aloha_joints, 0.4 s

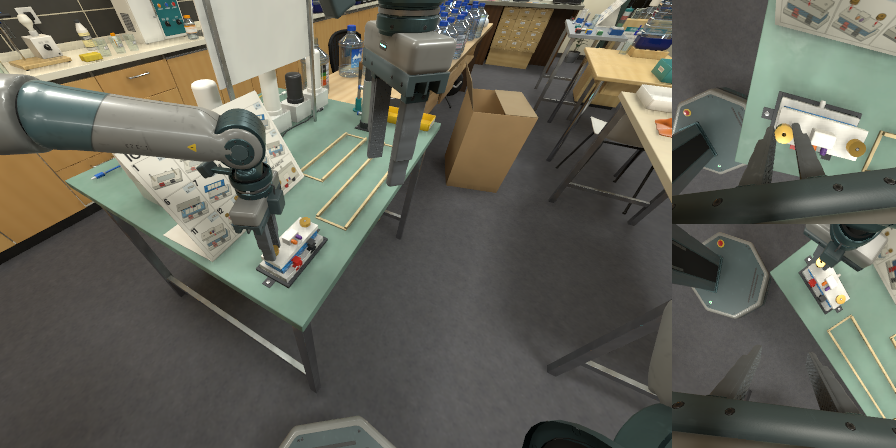R joints 126 34 -93 113 -56 94 -19, 467 -131 1118, 0 0 -100, 99 15 0, 68. L joints 107 27 -106 117 -81 76 162, 510 82 890, 0 0 -100, 97 -25 0, 25. Torso joints 606. Base. Camera 135 -11 1333, 70 -9 -71, -13 -99 0
[1.860, 0.478, -1.849, 2.038, -1.406, 1.328, 2.827, 0.20, 2.191, 0.598, -1.623, 1.975, -0.984, 1.644, -0.332, 0.53, 0.606, 0.000, 0.000, 0.000]

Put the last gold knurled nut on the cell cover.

[1.856, 0.486, -1.854, 2.034, -1.407, 1.332, 2.816, 0.13, 2.191, 0.597, -1.623, 1.973, -0.985, 1.644, -0.333, 0.53, 0.606, 0.000, 0.000, 0.000]
